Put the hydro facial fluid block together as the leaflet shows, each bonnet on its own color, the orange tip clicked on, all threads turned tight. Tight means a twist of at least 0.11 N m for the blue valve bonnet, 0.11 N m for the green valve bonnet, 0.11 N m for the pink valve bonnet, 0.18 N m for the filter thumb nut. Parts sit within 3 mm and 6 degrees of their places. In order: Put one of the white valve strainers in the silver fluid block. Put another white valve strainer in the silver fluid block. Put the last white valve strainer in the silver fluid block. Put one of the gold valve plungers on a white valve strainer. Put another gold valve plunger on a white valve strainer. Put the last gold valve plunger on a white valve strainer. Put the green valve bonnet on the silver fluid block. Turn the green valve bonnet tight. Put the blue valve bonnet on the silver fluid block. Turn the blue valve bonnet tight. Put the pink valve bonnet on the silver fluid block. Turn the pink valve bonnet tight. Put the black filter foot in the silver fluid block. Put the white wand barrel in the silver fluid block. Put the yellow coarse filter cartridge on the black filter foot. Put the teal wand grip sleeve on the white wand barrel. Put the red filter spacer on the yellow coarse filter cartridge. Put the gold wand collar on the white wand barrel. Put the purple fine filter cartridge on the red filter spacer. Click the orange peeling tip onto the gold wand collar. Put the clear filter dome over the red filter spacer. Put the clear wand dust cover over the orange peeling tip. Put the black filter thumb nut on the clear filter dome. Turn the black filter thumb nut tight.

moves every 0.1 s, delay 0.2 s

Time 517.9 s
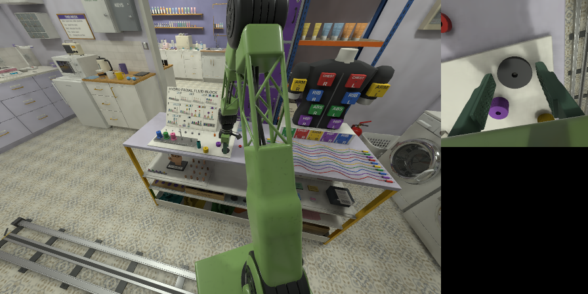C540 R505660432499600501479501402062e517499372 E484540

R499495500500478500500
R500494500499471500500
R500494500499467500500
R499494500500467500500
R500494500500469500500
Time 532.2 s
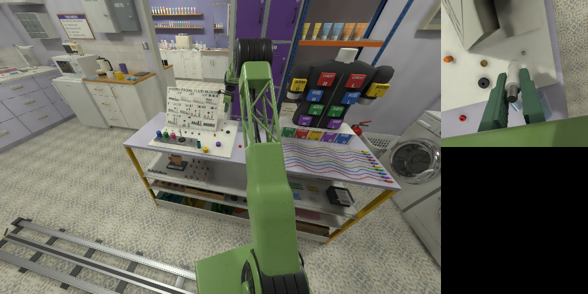C540 R507634510487599505530500595017e524526402 E484540

R500499456500521500500
R498500450500523500500
R493499448500524500500
R486499450499525500500
R476500455499526500500
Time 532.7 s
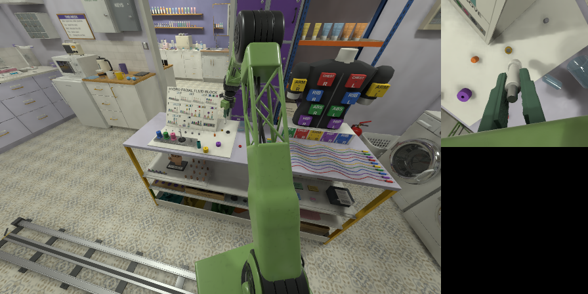C540 R506634488489599510566500576017e523510386 E484540

R468500461499527500500
R460500468499526500500
R455500475500524500500
R452500481500522500500
R450499484500520501500
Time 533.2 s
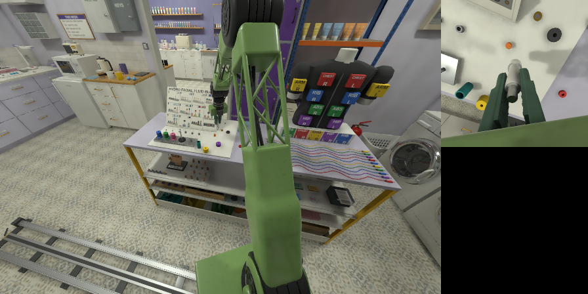C540 R489634466495599513594500535017e514499370 E484540

R450500485500519501500
R451500485499519500500
R454500486499517500500
R461501488500515501500
R473500492500514501500
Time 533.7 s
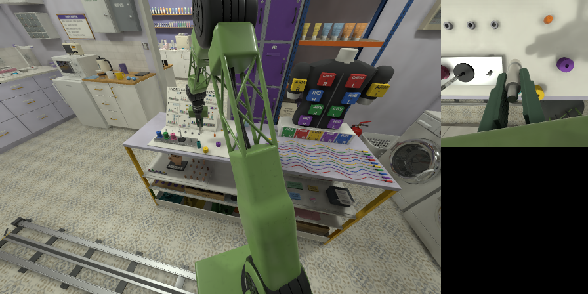C540 R462634457501599514600499498017e498498365 E484540

R483501495500512500500
R485506496500507500500
R484511495
R489514497
R495514499
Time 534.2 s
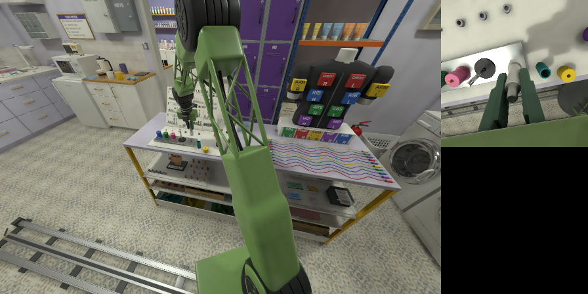C540 R448636453503599513597500478017e488500364 E484540

R499509500
hold
hold
hold
R500503500
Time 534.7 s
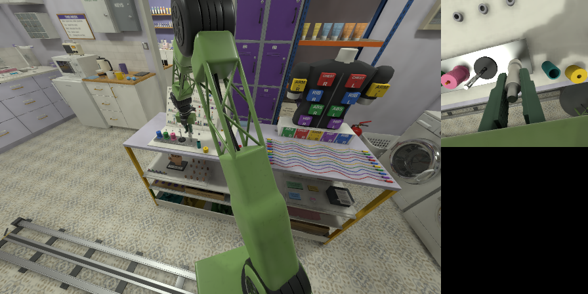C540 R446640452503599513598500478017e486503366 E484540

R500505501
R500505501
R500503500
R501501499
R501501500
